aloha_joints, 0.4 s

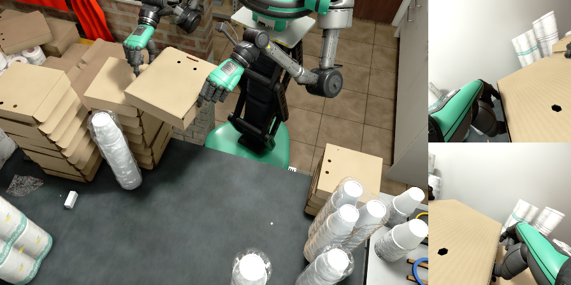R joints 26 15 -10 118 23 -78 17, 541 -126 447, 35 28 -89, 91 11 39, 33, tips 15 14 124, 15 80 126, 6 43 74, -10 40 66, -21 38 59. L joints 29 23 -26 125 8 -83 45, 515 100 446, 40 -21 -89, -91 -10 -39, 33, tips 15 -14 124, 15 -80 126, 6 -43 74, -10 -40 66, -21 -39 60. Torso joints 445. Base. Camera 1009 525 1192, -43 -35 -83, -61 79 -2
[0.500, 0.397, -0.454, 2.182, 0.143, -1.442, 0.784, 0.34, 0.015, -0.014, 0.124, 0.015, -0.080, 0.126, 0.006, -0.043, 0.074, -0.010, -0.040, 0.066, -0.021, -0.039, 0.060, 0.449, 0.256, -0.171, 2.063, 0.401, -1.354, 0.304, 0.34, 0.015, 0.014, 0.124, 0.015, 0.080, 0.126, 0.006, 0.043, 0.074, -0.010, 0.040, 0.066, -0.021, 0.038, 0.059, 0.445, 0.000, 0.000, 0.000]

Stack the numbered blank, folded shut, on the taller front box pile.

[0.567, 0.271, -0.587, 2.109, -0.030, -1.510, 0.869, 0.34, 0.017, -0.014, 0.125, 0.015, -0.080, 0.126, 0.005, -0.043, 0.074, -0.010, -0.040, 0.067, -0.021, -0.039, 0.060, 0.471, 0.337, -0.054, 1.961, 0.607, -1.314, 0.151, 0.33, 0.019, 0.015, 0.124, 0.015, 0.080, 0.126, 0.006, 0.044, 0.074, -0.010, 0.040, 0.065, -0.021, 0.038, 0.059, 0.445, 0.000, 0.000, 0.000]
